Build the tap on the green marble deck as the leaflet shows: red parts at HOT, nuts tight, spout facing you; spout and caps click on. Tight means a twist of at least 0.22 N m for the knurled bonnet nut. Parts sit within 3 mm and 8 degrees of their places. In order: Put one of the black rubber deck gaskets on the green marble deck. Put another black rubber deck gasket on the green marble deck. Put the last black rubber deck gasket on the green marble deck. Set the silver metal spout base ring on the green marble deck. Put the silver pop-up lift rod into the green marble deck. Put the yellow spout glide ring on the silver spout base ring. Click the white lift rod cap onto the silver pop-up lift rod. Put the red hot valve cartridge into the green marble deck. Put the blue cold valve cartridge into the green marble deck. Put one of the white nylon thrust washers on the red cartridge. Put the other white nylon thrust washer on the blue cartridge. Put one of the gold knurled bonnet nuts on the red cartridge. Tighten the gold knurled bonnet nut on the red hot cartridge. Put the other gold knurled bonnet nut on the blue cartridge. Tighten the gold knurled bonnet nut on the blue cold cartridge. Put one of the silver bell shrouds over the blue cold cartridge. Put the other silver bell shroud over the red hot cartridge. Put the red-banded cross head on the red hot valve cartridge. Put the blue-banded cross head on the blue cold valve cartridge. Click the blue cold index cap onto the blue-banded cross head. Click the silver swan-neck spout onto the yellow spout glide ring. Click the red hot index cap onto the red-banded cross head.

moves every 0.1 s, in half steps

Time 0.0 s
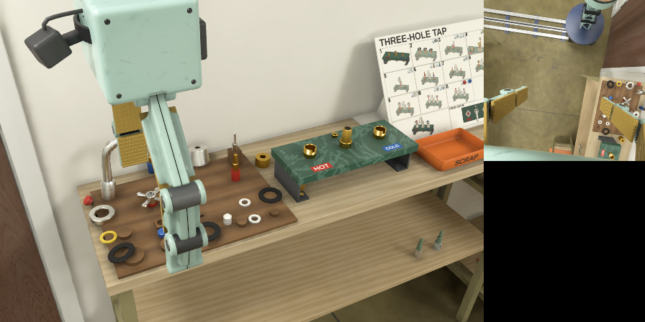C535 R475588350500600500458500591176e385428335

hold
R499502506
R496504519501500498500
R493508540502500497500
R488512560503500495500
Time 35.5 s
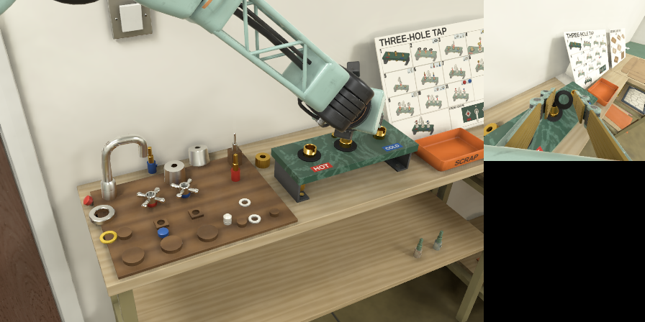C535 R570640494535554577591501458048e452525387

R585524557510520492500
R570532546507518492500
R550534534507514492500
R529526522
R515518511
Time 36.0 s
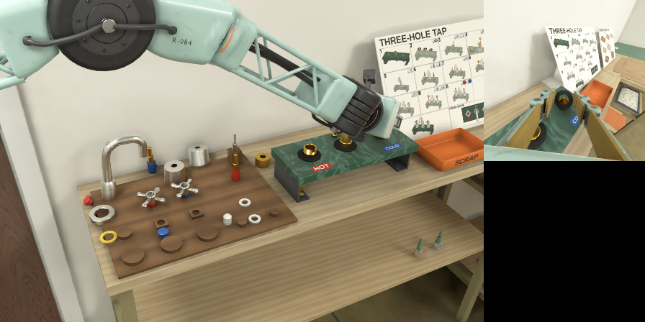C535 R583648503543551575587501450048e455546394

R505510503
hold
R502502501502502497500
R502500501501502498500
hold
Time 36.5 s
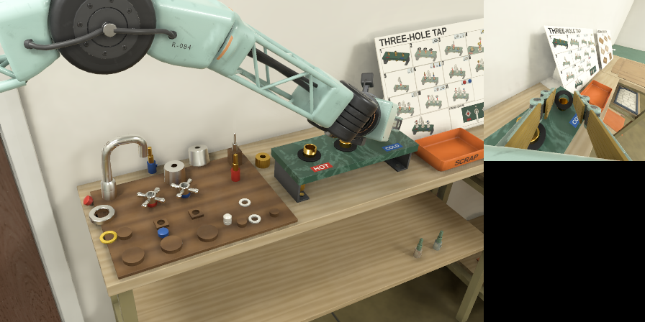C535 R584648504545549575586500449048e455548394

hold
R499506497
R498512499
R500514500
R502512501497500501500
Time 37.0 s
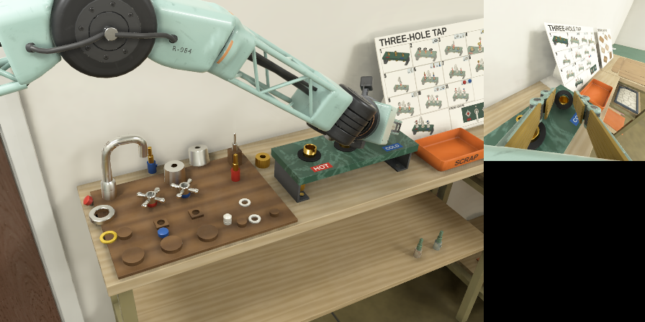C535 R584651504545549575586500449048e455549395

R501508503496500502500
R501502505495500504500
R501502505492500505500
R502502504491500504500
R502502504491500504500
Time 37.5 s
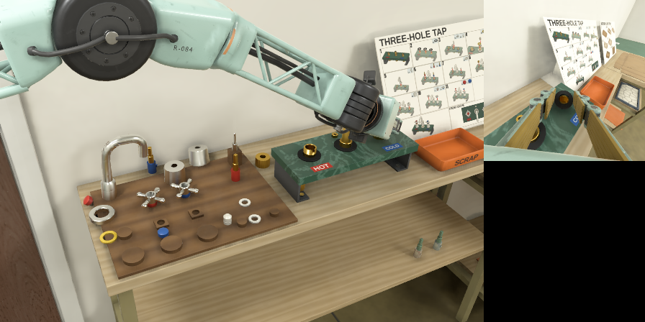C535 R584651504543555571586500449049e455550396

R502502504492502505500
R502502504494502503500
R502502504494500503500
R502502504492500505500
R502502504492500505500
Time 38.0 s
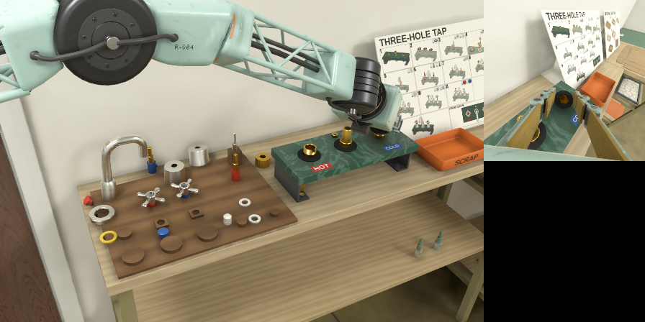C535 R584651505540563567586500449049e454553397

R502502504494500503500
R502502504494500503500
R501504505494500503500
R502508504494500503500
R503520502
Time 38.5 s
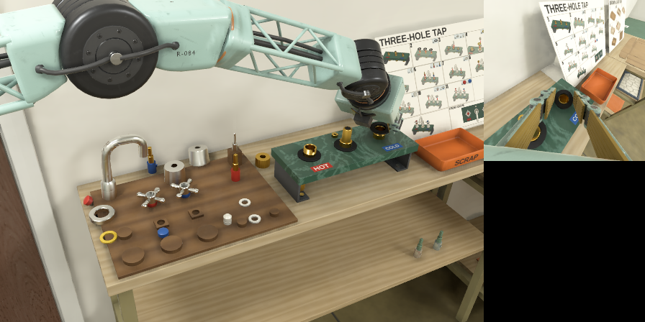C535 R585651505537569562586499449049e454558399

R502530501
R502530501
R500524500
R497512498
hold
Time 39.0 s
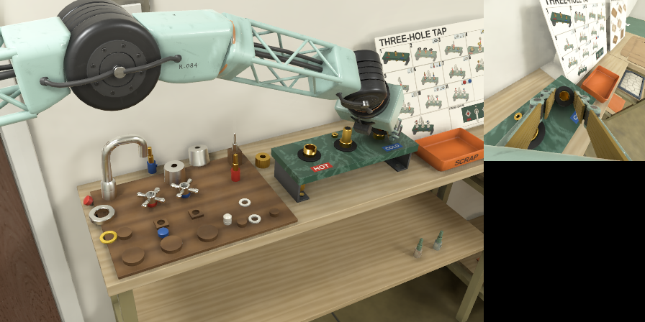C535 R585655505537569562586500449048e454563399

R499502502
R499502502
R499502502500500500510
R499500502
hold
R499498502
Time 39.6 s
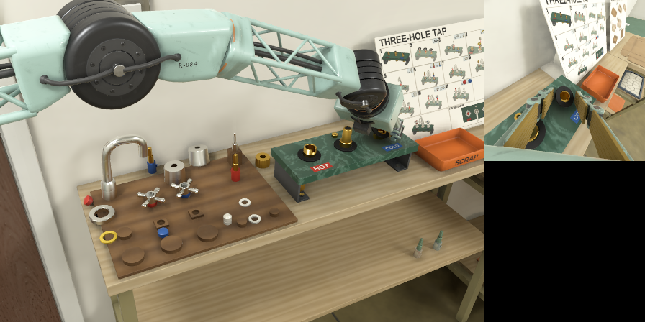C535 R585655505537569562586500449058e454562399

hold
hold
hold
R500496500500500500506
R500492500
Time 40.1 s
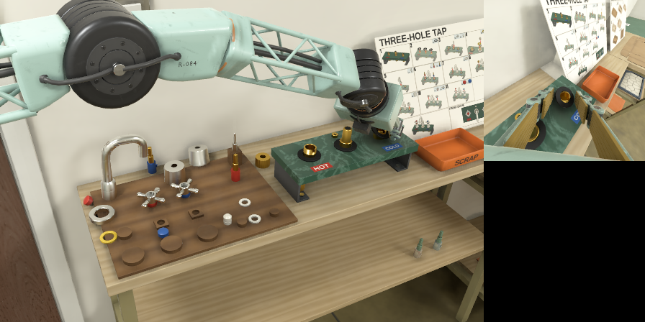C535 R585655505537569562586500449060e454562399

R500486500
R500480500
R500470500
R500460500
R500462500
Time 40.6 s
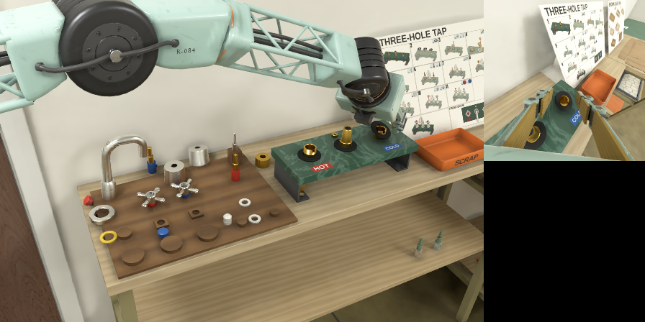C535 R585648506538569562586499449064e454557399

R502472501499500502479
R503490499
R504500498500500500500
R504504498
R503508499
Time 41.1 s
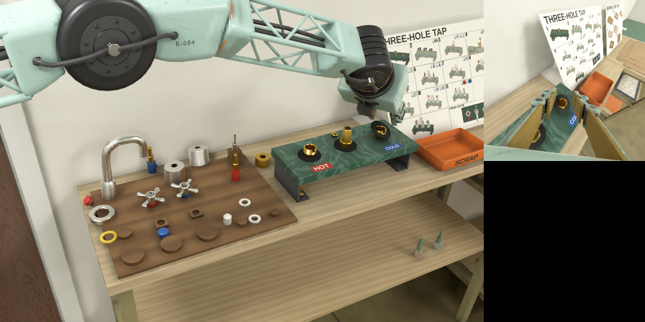C535 R585645505537569562586500449044e454556399

R499512502
R496510502
R496510502
R496510502
R497510501
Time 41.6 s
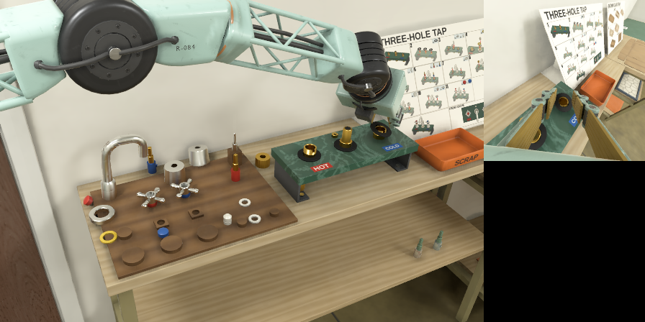C535 R585648506537569562586500449043e454557399

R497510501
R499510502
R500514500
R501520498
R503526499
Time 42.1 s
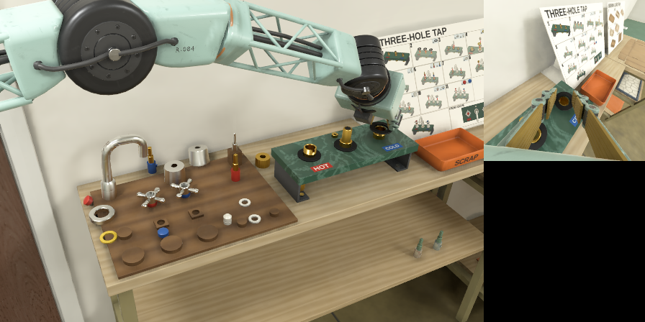C535 R585649506538568563586500449043e454557399

R503534499
R502540501
R502544501
R502548501
hold
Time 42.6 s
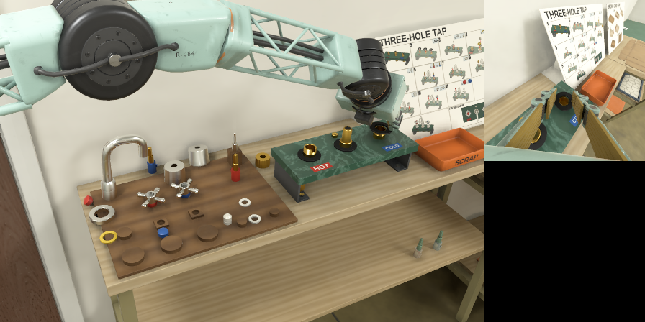C535 R585649506537567564586501449044e454559398

hold
R502522501
R500500500
R500494500
hold
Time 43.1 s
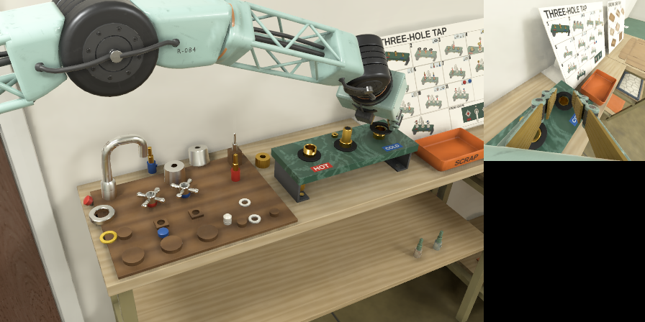C535 R585648505537569562586501449043e454557399

hold
hold
hold
hold
hold
